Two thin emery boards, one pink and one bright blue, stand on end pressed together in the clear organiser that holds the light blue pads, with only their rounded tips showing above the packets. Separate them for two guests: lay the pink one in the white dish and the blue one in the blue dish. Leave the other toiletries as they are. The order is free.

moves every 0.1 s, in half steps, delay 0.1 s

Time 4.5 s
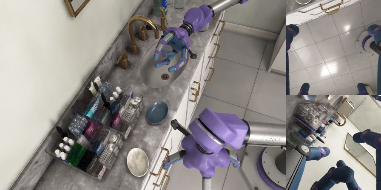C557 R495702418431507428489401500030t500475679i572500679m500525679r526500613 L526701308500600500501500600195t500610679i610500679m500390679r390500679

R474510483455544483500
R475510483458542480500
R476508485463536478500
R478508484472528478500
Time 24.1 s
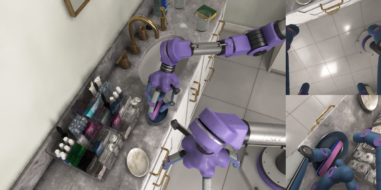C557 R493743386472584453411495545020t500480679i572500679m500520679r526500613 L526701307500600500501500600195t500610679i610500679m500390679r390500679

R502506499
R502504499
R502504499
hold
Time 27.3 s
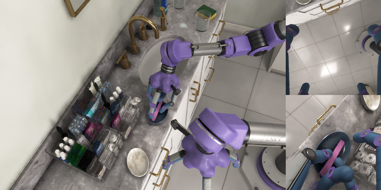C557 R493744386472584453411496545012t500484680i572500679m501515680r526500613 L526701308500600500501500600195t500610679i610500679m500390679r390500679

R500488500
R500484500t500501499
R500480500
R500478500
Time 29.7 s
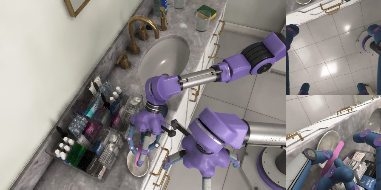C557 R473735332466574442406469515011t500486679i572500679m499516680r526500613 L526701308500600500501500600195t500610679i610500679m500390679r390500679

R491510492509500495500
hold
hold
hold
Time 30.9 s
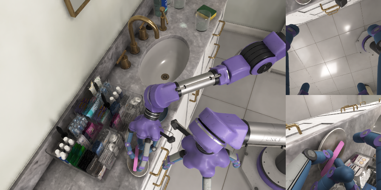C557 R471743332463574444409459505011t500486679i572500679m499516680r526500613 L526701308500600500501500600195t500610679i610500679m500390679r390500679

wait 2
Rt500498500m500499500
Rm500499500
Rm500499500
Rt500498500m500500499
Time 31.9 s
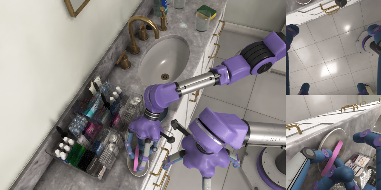C557 R471743332463574444409459505013t500484679i572500679m499517680r526500613 L526701308500600500501500600195t500610679i610500679m500390679r390500679

hold
Rt500497501
Rt500496501
Rt500496502
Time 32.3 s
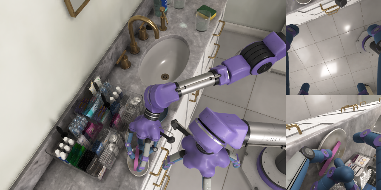C557 R471743332463574444409459505013t500483678i572500679m499516680r526500613 L526701308500600500501500600195t500610679i610500679m500390679r390500679

Rt500496502
hold
hold
Rt500499501
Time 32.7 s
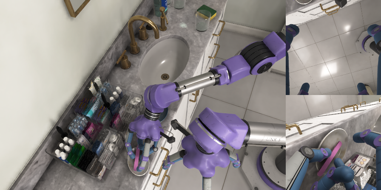C557 R471743332463575444409459505016t500480680i572500679m499516680r526500613 L526701308500600500501500600195t500610679i610500679m500390679r390500679

Rt500501500
hold
Rt500502499
Rt500501499
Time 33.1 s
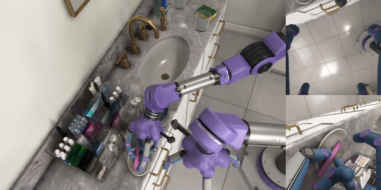C557 R471743332463575444409459505015t500481680i572500679m499516680r526500613 L526701308500600500501500600195t500610679i610500679m500390679r390500679

Rt500499500
Rt500498500
Rt500497501
Rt500497501
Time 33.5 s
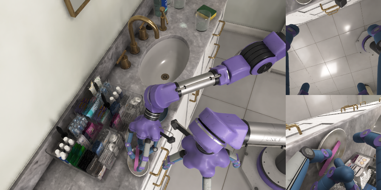C557 R471743332463575444409459505014t500482679i572500679m499516680r526500613 L526701308500600500501500600195t500610679i610500679m500390679r390500679

Rt500496502
hold
Rt500498502
Rt500499501
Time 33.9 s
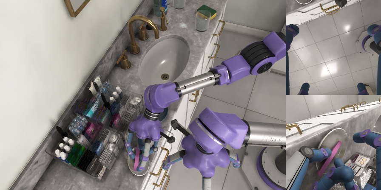C557 R471743332463575444409459505016t500480679i572500679m499516680r526500613 L526701308500600500501500600195t500610679i610500679m500390679r390500679

Rt500501500
Rt500501499
Rt500502499
hold
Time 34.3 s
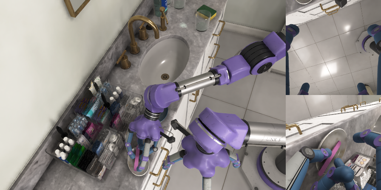C557 R471743332463575444409459505015t500481679i572500679m499516680r526500613 L526701308500600500501500600195t500610679i610500679m500390679r390500679

Rt500499500
Rt500497501
hold
Rt500496502
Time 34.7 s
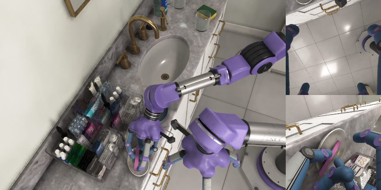C557 R471743332463575444409459505014t500482678i572500679m499516680r526500613 L526701308500600500501500600195t500610679i610500679m500390679r390500679

Rt500496502
Rt500496502
hold
Rt500498501
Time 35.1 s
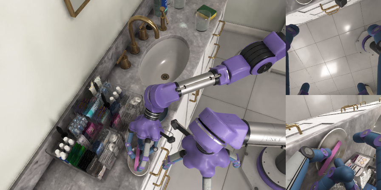C557 R471743332463575444409459505016t500480680i572500679m499516680r526500613 L526701308500600500501500600195t500610679i610500679m500390679r390500679

Rt500499500
Rt500501500
Rt500502499
Rt500502499
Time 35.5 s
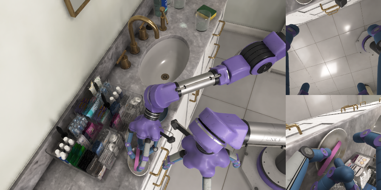C557 R471743332463575444409459505016t500480680i572500679m499516680r526500613 L526701308500600500501500600195t500610679i610500679m500390679r390500679

Rt500501499
hold
Rt500498501
Rt500496502
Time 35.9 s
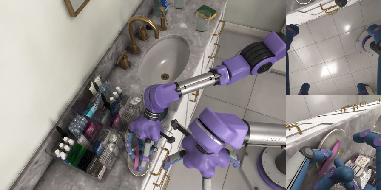C557 R471743332463575444409459505013t500483678i572500679m499516680r526500613 L526701308500600500501500600195t500610679i610500679m500390679r390500679

Rt500495502
Rt500495502
Rt500496502
Rt500498501
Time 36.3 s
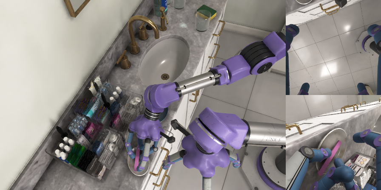C557 R471743332463575444409459505016t500480679i572500679m499516680r526500613 L526701308500600500501500600195t500610679i610500679m500390679r390500679

Rt500500501
Rt500502500
Rt500503499
Rt500503499
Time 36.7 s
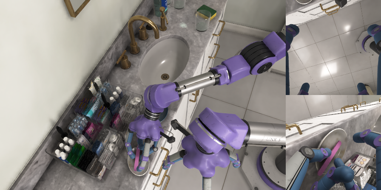C557 R471743332463575444409459505016t500480680i572500679m499516680r526500613 L526701308500600500501500600195t500610679i610500679m500390679r390500679

Rt500501499
Rt500498500
Rt500498500
R500498500t500497501
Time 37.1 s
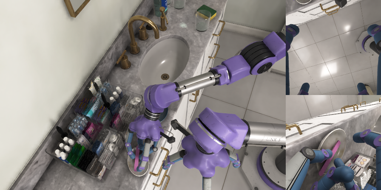C557 R471743332463575444409459505013t500483678i572500679m499516680r526500613 L526701308500600500501500600195t500610679i610500679m500390679r390500679

R501484502t500496501
R503466503t500496502
R508442512t500498501m500502500
R513424521t500501500
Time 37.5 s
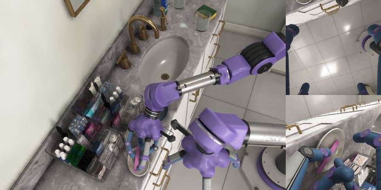C557 R471740332463574444409459505017t500479679i572500679m499516680r526500613 L526701308500600500501500600195t500610679i610500679m500390679r390500679

R521416533
R525416538m501502500
R526424540
R522438535t500500499
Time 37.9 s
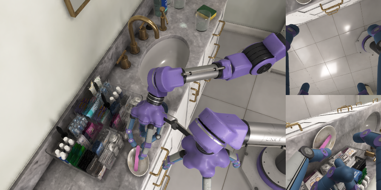C557 R475723338463574445409458505018t500480680i572500679m499518680r526500613 L526701308500600500501500600195t500610679i610500679m500390679r390500679

R515464520m500502500
hold
R501498502
Rm500502500
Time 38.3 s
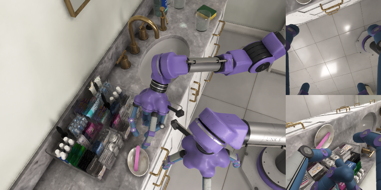C557 R478715343463574444409459505020t500480679i572500679m500519680r526500613 L526701307500600500501500600195t500610679i610500679m500390679r390500679

hold
Rm500501500
Rm500500499
Rm500499499
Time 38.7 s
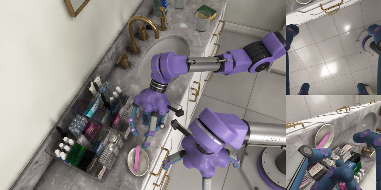C557 R478715343463574444409459505021t500480679i572500679m500521680r526500613 L526701308500600500501500600195t500610679i610500679m500390679r390500679

hold
hold
hold
hold
